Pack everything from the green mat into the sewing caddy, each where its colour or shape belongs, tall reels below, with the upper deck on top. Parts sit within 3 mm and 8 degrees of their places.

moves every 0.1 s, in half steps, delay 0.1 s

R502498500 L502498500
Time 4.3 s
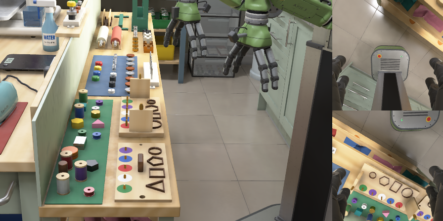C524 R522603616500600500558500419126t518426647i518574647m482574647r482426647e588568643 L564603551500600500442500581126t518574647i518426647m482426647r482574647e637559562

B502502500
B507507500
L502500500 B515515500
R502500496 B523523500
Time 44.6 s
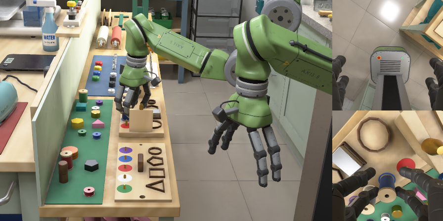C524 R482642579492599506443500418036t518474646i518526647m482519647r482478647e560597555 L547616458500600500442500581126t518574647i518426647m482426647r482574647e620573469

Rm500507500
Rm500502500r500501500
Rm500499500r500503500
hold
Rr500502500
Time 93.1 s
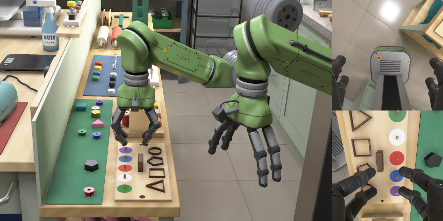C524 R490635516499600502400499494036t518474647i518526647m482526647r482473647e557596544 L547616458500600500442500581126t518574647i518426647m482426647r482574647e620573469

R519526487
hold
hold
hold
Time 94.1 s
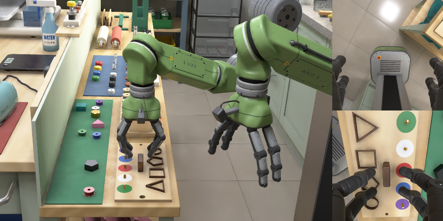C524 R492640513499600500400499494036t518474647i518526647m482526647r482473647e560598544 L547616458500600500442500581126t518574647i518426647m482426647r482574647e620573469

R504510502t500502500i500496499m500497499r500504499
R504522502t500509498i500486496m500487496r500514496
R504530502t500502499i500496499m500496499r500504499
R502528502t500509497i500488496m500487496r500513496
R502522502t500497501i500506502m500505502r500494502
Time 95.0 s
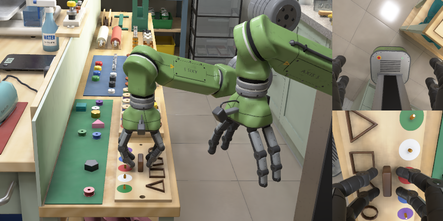C524 R493648513499600500400499494029t518477646i518522646m482522646r482477647e562599545 L547616458500600500442500581126t518574647i518426647m482426647r482574647e620573469

hold
Rt500502500i500497500m500498500r500504500
Rt500504500i500495500m500496500r500505500
Rt500504500i500495500m500495500r500505500
Rt500504500i500495500m500495500r500506500
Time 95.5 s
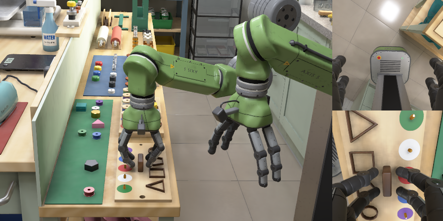C524 R493647513499600500400499494024t518480646i518520647m482521646r482480647e562599545 L547616458500600500442500581126t518574647i518426647m482426647r482574647e620573469

Rt500504500i500495500m500495500r500505500
Rt500504500i500495500m500495500r500505500
Rt500504500i500495500m500495500r500506500
Rt500504500i500495500m500495500r500503500
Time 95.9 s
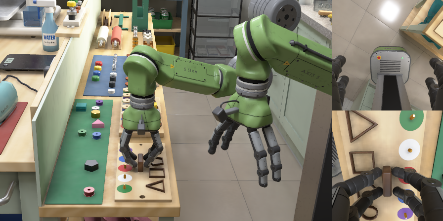C524 R493647513499600500400499494014t518484646i518514647m482515646r482485647e562599545 L547616458500600500442500581126t518574647i518426647m482426647r482574647e620573469

Rt500504500i500498500m500495500r500500499
Rt500505498i500490496m500492497r500511496
Rt500517491i500473485m500475486r500529485
Rt500528483i500460472m500461473r500542472
Rt500530481i500457468m500458469r500544468
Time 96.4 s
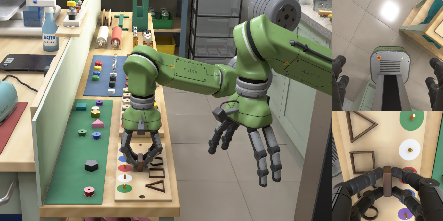C524 R493648513499600500400499494008t518488646i518512646m482512646r482488646e562599545 L547616458500600500442500581126t518574647i518426647m482426647r482574647e620573469

Rt500529482i500458469m500459470r500543469
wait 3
R502474500
R502446500
R502418500
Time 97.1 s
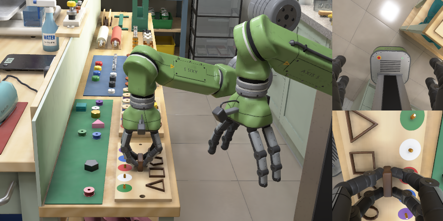C524 R493646513499600500400499494007t518488645i518511646m482512646r482488646e562599545 L547616458500600500442500581126t518574647i518426647m482426647r482574647e621573469

R502404504
R499404514
R498414528
R499428552
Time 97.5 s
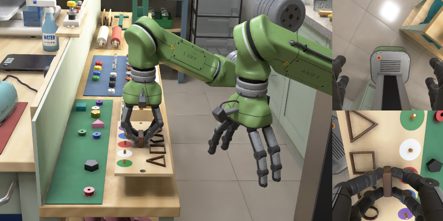C524 R492629514499600500400499494007t518488645i518511646m482512646r482488646e559595544 L547616458500600500442500581126t518574647i518426647m482426647r482574647e620573469

R498438576
R495452592
R492464601
R492474605
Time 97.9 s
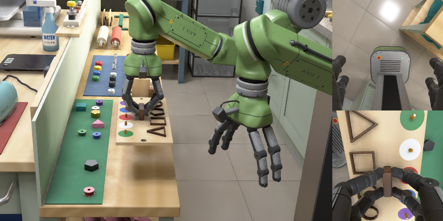C524 R492617528499600499400499494007t518488645i518511646m482512646r482488646e562583548 L547616458500600500442500581126t518574647i518426647m482426647r482574647e620573469

R492482605
R494488605
R494494607
R494500605
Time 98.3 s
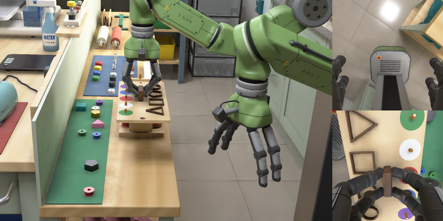C524 R490613550500600499400500494007t518488645i518511646m482512646r482489646e563579551 L547616458500600500442500581126t518574647i518426647m482426647r482574647e620573469

R492508603
R495518588
R496526566
R498522538
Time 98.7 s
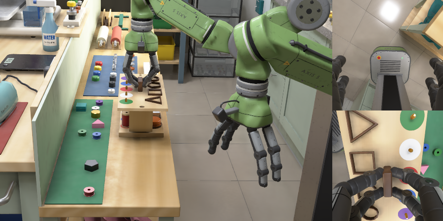C524 R489615570500600499400500494007t518488645i518511646m482512646r482489646e560579555 L547616459500600500442500581126t518574647i518426647m482426647r482574647e620573469

R501508516
hold
hold
hold
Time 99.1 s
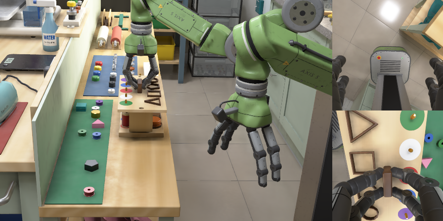C524 R489619575499600500400499494007t518488645i518511646m482512646r482489646e559581556 L547616459500600500442500581126t518574647i518426647m482426647r482574647e620573469

hold
R500498530
R498500560500502500500
R498500576
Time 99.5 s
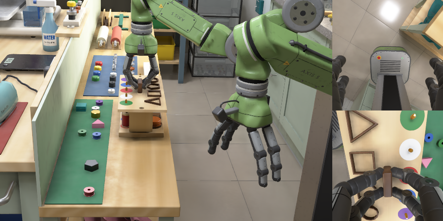C524 R489619577499600500400499494007t518488645i518511646m482512646r482489646e559581556 L547616458500600500442500581126t518574647i518426647m482426647r482574647e620573469

R498500574
R500500562
R501502546
R502504526
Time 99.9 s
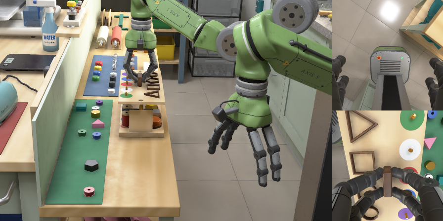C524 R488619592500600499400500495007t518488645i518511646m482512646r482489646e554580561 L547616459500600500442500581126t518574647i518426647m482426647r482574647e620573469

R503508510
R504510500
R504512500t500528483m500458469r500542471
R502514500
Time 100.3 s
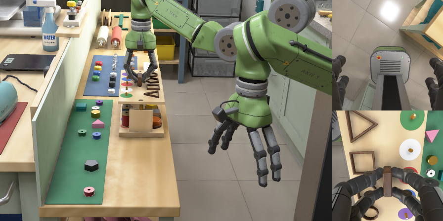C524 R488621595499600500400499494007t518488645i518511646m482512646r482489646e554581562 L547616458500600500442500581126t518574647i518426647m482426647r482574647e620573469

R502514500
R502512498
R504510498
R502506500
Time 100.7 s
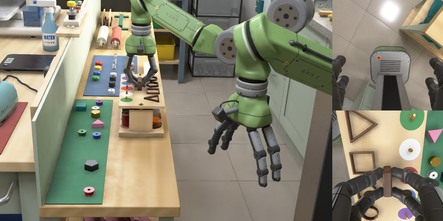C524 R488625595500600500400500494007t518488645i518511646m482511646r482488646e554583562 L547616459500600500442500581126t518574647i518426647m482426647r482574647e620573469

hold
hold
hold
Rt500491500i500495496m500496496r500505496
Rt500487500i500508499m500508499r500492499
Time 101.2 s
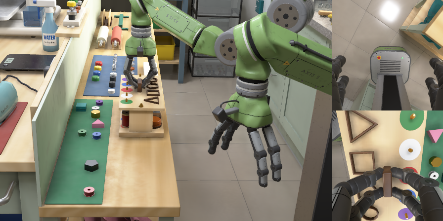C524 R488626595499600500400499494007t518488645i518511646m482511646r482488646e554584562 L547616459500600500442500581126t518574647i518426647m482426647r482574647e620573469

Rt500484499m500508498
Rt500493500i500509499m500509499r500492499
R504498500t500503500i500506501m500506501r500494500
Rt500507501i500502501m500502502r500498501
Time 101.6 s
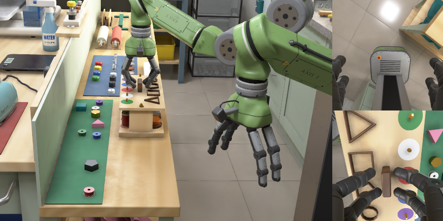C524 R487626595499600500400499494029t518474645i518518644m482518644r482481645e554584562 L547616459500600500442500581126t518574647i518426647m482426647r482574647e620573469

Rt500505501i500500502m500500502r500501501
Rm500498502r500502502
Rt500501501i500499501r500502501
hold
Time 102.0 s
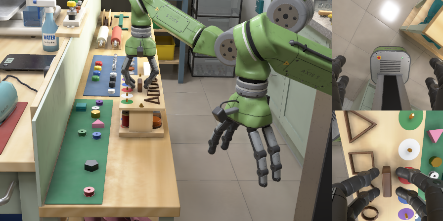C524 R488626595499600500400499494024t518480646i518520646m482521646r482479646e554584562 L547616459500600500442500581126t518574647i518426647m482426647r482574647e620573469

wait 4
R504498498
hold
hold
R504498500
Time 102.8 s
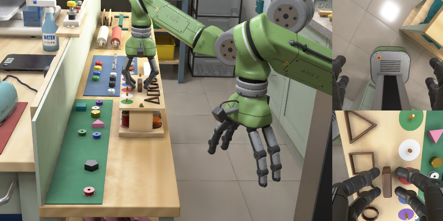C524 R488626595499600500400499494023t518481647i518520646m482519647r482480647e554584562 L547616459500600500442500581126t518574647i518426647m482426647r482574647e620573469

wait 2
R502478500t500496500i500504500m500504500r500496500
R500458498500498500500
R489446487500490500500t500496500
R476448471500478500500
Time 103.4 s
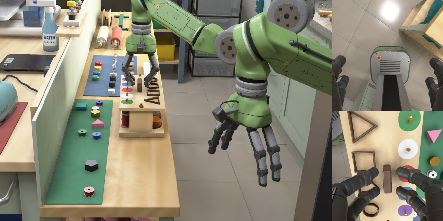C524 R488622595499600500400499494028t518478647i518522646m482522647r482478647e554582562 L547616459500600500442500581126t518574647i518426647m482426647r482574647e620573469

R459466454500466500500
R446490441500456500500
R438506435500452500500
R438514433500450500500
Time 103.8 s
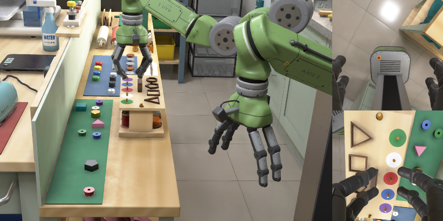C524 R480615587500600500404500472032t518476647i518524646m482523647r482476647e548577561 L547616459500600500442500581126t518574647i518426647m482426647r482574647e620573469

R440520435500450502500
R444526437500450502500
R446534439500450502500
R449542443500450502500
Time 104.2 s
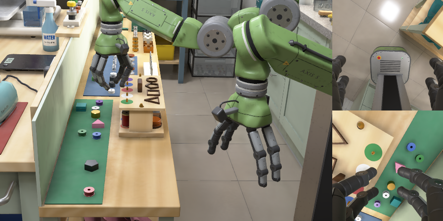C524 R467620574500600500419501441032t518476647i518524646m482523647r482476647e540577558 L547616459500600500442500581126t518574647i518426647m482426647r482574647e620573469

R453554449498452502500
R457562454498452502500
R468572464498452502500
R476576473500452504500
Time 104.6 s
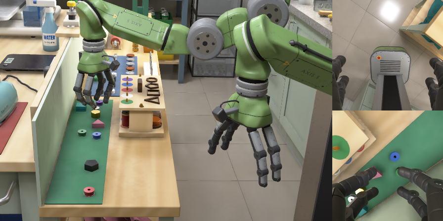C524 R456631563501600500445501417032t518476647i518524646m482523647r482476647e532579555 L547616458500600500442500581126t518574647i518426647m482426647r482574647e621573469

R489570485500460504500
R496556492500468502500
R502532498500482502500
hold
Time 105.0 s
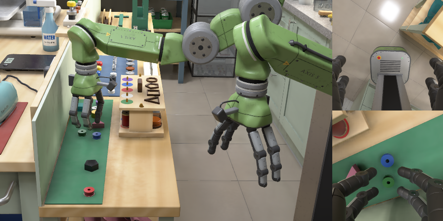C524 R452645559500600500471500404032t518476647i518524646m482523647r482476647e530581554 L547616459500600500442500581126t518574647i518426647m482426647r482574647e621573469

R502498502
R502498502
R502500500
R502506500
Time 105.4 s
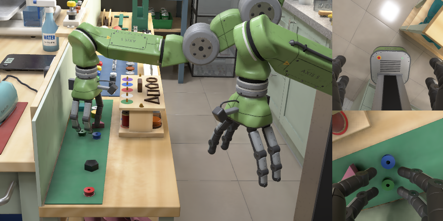C524 R452646559500600500474500404032t518476647i518524646m482523647r482476647e530581554 L547616459500600500442500581126t518574647i518426647m482426647r482574647e621573469

R502512502
R502516502
R502516500
R502514500
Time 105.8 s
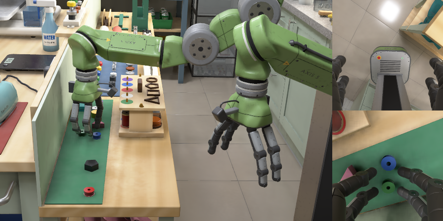C524 R452649559500600500473500404032t518476647i518524646m482523647r482476647e530582554 L547616459500600500442500581126t518574647i518426647m482426647r482574647e621573469

R504510500
hold
R502500500
hold
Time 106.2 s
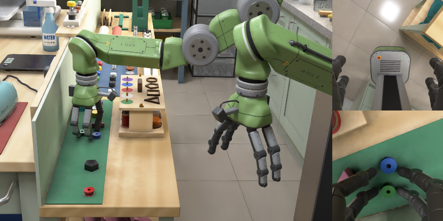C524 R452651559500600500473500404032t518476647i518524646m482523647r482476647e530582554 L547616459500600500442500581126t518574647i518426647m482426647r482574647e621573469

R502498500
Rm500495500r500507500
hold
hold
Rr500503500
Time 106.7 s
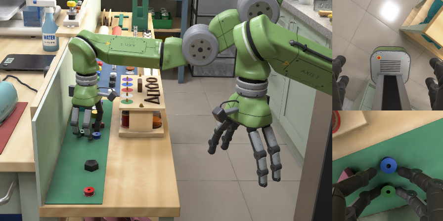C524 R452651559500600500473500404032t518476647i518524646m482520647r482482647e530582554 L547616459500600500442500581126t518574647i518426647m482426647r482574647e621573469

Rm500497500r500503500
Rm500496499r500504499
Rm500495499r500505499
Rm500494498r500506498
Rm500493497r500507498
Rm500492497r500508498
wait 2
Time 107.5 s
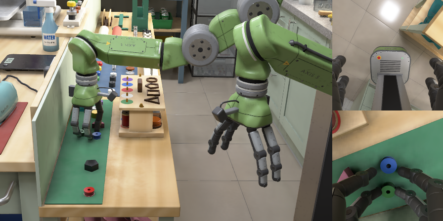C524 R452651559500600500473500404032t518476647i518524646m482518646r482483647e530582554 L547616459500600500442500581126t518574647i518426647m482426647r482574647e621573469

R504480500
R504458500500502500500
R512432503500506500500
R522416507500508500500
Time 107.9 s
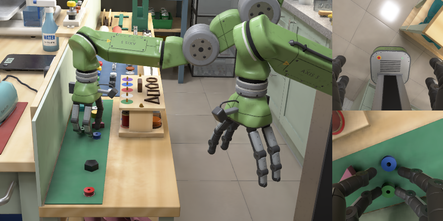C524 R452648559499600500473500404032t518476647i518524646m482518646r482483647e530582554 L547616459500600500442500581126t518574647i518426647m482426647r482574647e621573469

R541410512500510500500
R557414515500510498500
R573428520500512498500
R584442525500512498500
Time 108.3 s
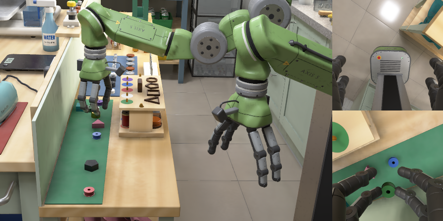C524 R460631561499600500467500406032t518476647i518524646m482518646r482483647e536581554 L547616459500600500442500581126t518574647i518426647m482426647r482574647e621573469

R592462529500510498500
R592478529500510498500
R575494522500508496500
R555504517502506496500
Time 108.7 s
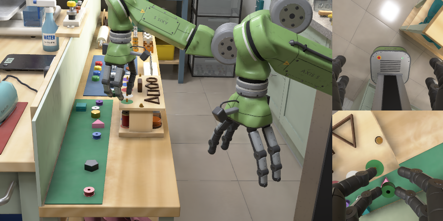C524 R477622567498600500460500408032t518476647i518524646m482518646r482483647e551581555 L547616459500600500442500581126t518574647i518426647m482426647r482574647e620573469

R531508508
hold
Re510470497
hold
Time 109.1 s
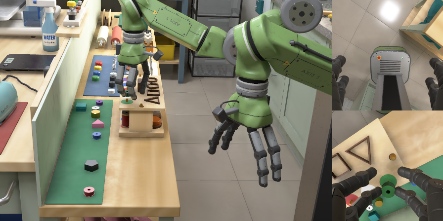C524 R484623569500600501457501409032t518476647i518524646m482518646r482483647e557582555 L547616458500600500442500581126t518574647i518426647m482426647r482574647e620573469

hold
R504504500
R502510500502500498500
R500514500
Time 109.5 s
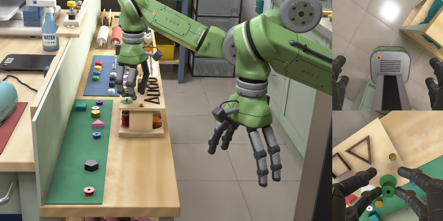C524 R484624569500600501458501409032t518476647i518524646m482518646r482483647e557582555 L547616459500600500442500581126t518574647i518426647m482426647r482574647e620573469

R502514500
R502514500
R502514500500500502500
hold
